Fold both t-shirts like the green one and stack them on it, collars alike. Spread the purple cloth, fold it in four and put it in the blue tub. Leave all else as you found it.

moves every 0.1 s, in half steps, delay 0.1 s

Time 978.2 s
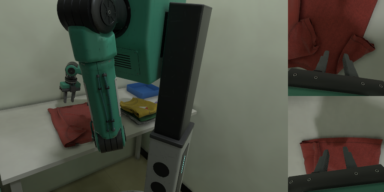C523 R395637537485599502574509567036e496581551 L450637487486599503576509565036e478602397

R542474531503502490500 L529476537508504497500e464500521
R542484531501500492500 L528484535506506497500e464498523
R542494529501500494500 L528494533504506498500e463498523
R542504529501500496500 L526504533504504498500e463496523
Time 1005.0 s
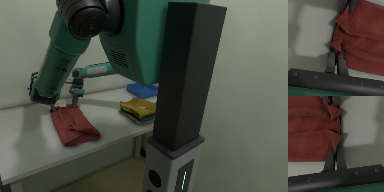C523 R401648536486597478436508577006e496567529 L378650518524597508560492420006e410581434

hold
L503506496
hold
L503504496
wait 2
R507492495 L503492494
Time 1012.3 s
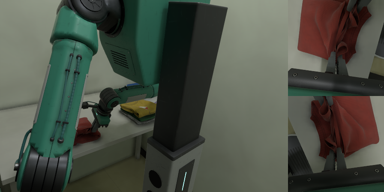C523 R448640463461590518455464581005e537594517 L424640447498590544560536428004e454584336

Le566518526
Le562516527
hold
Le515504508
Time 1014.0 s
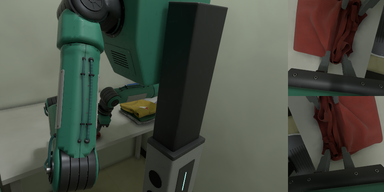C523 R450640461463592513453470583032e538593518 L425641446502593538560529425032e466588342

R511500495487496492500 L509500491489504491500
R511500493489496493510 L509500491487504492510
R511500493489498493500 L509500493487504494500
R509498495489498493505 L507500493489502493505
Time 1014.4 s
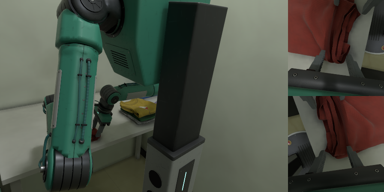C523 R452640460469595503449480584055e539593520 L427641444508595529559519421055e462590344

R508498497491498495500 L505500495493502495500
R506500499494498497500 L503500496496502497500
R504500500
L504498500498500498500
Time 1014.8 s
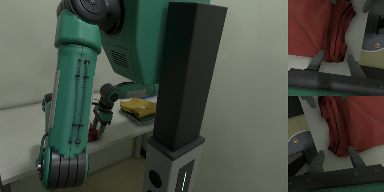C523 R453640459472596497447487584060e540593521 L427641443512596524558513420060e460590345

hold
hold
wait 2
R502500500
R502502500 L502502500
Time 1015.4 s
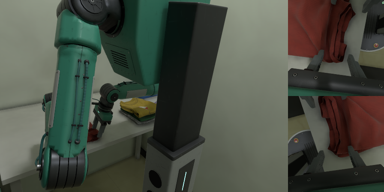C523 R453641460472596497447487584060e540593521 L428641443513596523558512420060e460591346

R500504498 L502504500
R500504498 L502504502
R500504500 L502504502
R502504500 L502504502
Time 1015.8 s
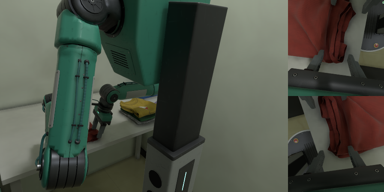C523 R453641459472596497447487584060e540593520 L428642443513596523558512420060e460591346

R502504500 L502504502
R500504500 L504504501
R500504500 L504504500
R500504498 L502504500
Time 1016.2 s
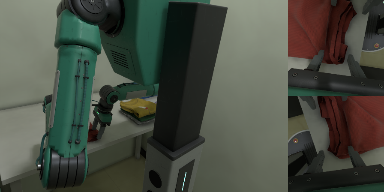C523 R453643459473596497447487584060e540593520 L428643443513596523558512420060e460591346

R500504498 L502504502
R500504500 L502504502
R502504500 L504504501
R502504500 L504504500
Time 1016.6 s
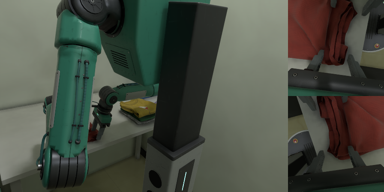C523 R452644459472596497447487584060e540593520 L428645444513596523558512420060e460591347

R500504500 L502504500
R500504498 L502504502
R500504498 L502504502
R500504500 L502504502
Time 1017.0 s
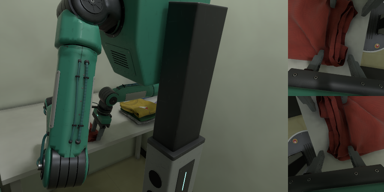C523 R452645459472596497447487584060e539593519 L428646444513596523558512420060e460591347

R500504500 L502504500
R502504500 L502504502
R502504498 L504504500
R500504498 L504504500
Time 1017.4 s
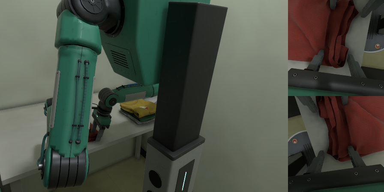C523 R452646459473596497447487584060e539593519 L428647444513596523558512420060e460591347

R500502500500500500494 L502502502500500502494
R500500502 L499500504
R499500504500500500493 L499498504500500500494
R499500504 L499500504
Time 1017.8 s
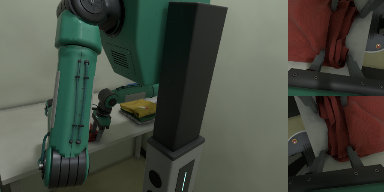C523 R451647459473596497447487584054e539593519 L428648445512596524558512420054e460591347

R499502504500500500493 L499502504500500500494
R499504504 L500504504
R497504504500500500494 L501504506500500500494
R497502504 L501502506
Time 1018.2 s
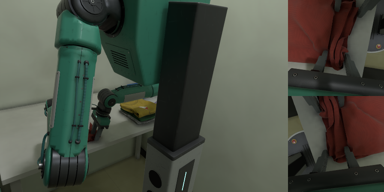C523 R451648460473596497447487584036e539593519 L427649446513596523558512420036e459592349

R499502504500500500494 L501502506500500500494
R499502504 L499502504
R499502504500500500494 L499502504500500500494
R499500506 L499502504
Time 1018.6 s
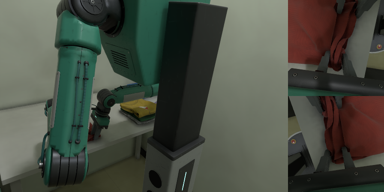C523 R450648461473596497447488584030e538593519 L427649447513596524558512420030e459593350

R499502504500500500494 L499502504500500500493
R497502504 L499502504
R499502504500500500494 L500504504500500500494
R499502504 L500504504
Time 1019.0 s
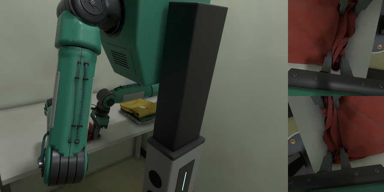C523 R449648463473596497447487584014e538593520 L426649448513596524558512420014e458593351

R499504504500500500493 L499502506500500500493
R495502509500500500493 L495502509498500500493
R497504508 L495504507
L499504504500500500500
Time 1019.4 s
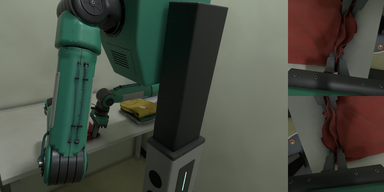C523 R448648464472596497447487584008e538592520 L426649449513596524558512420008e457594352

hold
hold
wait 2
R502498502 L502496500
R502490502 L500488500
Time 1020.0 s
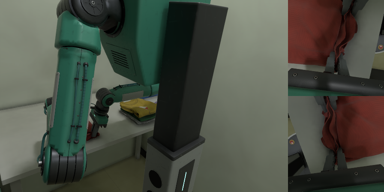C523 R448648464472596497447487584007e538592521 L425649450513596524558512420008e457594353

R500480502500500498500 L500478500
R498470502 L500470500
R498464502500498500500 L500466502
R499462504500498500500 L499464504
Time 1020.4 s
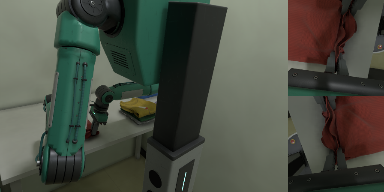C523 R447644465473596497447488584007e537592522 L425645450513596523558512420007e456594352

R497462506500498498500 L497464504
R495464509498498498500 L495464507498500500500e492506515
R493466509498498498500 L495466509498498498500
R491466511498498498500 L495466511498498498500
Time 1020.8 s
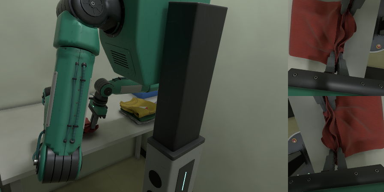C523 R446636466474597496445489583007e535590524 L424637451513596523558512420006e454594354

R491466511498496498500 L493470509498498498500
R493470511 L493472509498498498500
R495476511498498500500 L495478509498498498500
R497482506498498500500 L497484506
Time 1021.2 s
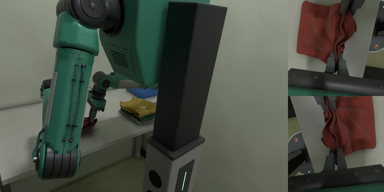C523 R444629469476597494443491582007e532588527 L422630454514597522560509421006e450596359

R499490504 L500492504
hold
L502498500
hold
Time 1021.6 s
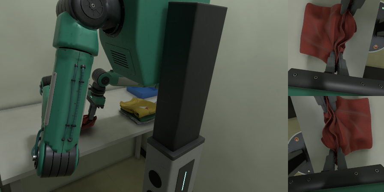C523 R443627470476597493443492582007e532587527 L421629454514597521560508421006e450596360

hold
hold
R502500500
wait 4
R498490502500498498500 L500490502
R495480509498498498500 L497480506498498500500
R494470513498498498500 L493472511496498499500
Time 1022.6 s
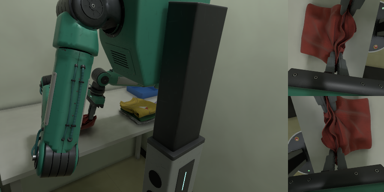C523 R442626470476597492442493581007e530586528 L421627455514597521561508421006e449597361

R492464517498498498500 L494466515496500499500
R488458520496496499500 L492458517496500499500e462504533
R488454520496496499500 L490454517494498499500e443498529
R487452522496498497500 L488454518e431494527
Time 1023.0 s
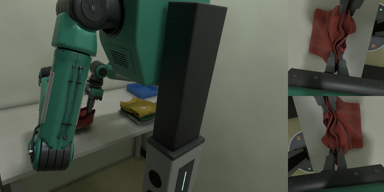C523 R440617475478597489440495580007e527583531 L418619459515597517562505421006e440597367

R486452520496498497500 L490456517496500499500e431490527
R488456520498496496500 L492458515494500499500e433488526
R490460517498496498500 L492462515496500499500e436484524
R494468513498498498500 L493470511496500499500e448486521
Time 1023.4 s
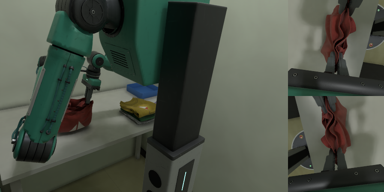C523 R437609478481597487438499579007e524580534 L416611462515598514562502421006e429596371

R495474511 L497476508e464490517
R499486506498500500500 L500486504e481494510
R502494500
L502498500
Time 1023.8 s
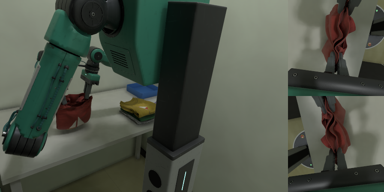C523 R436605480481597485438500579007e522578536 L415607463516598513562500421006e421593374

hold
hold
hold
hold
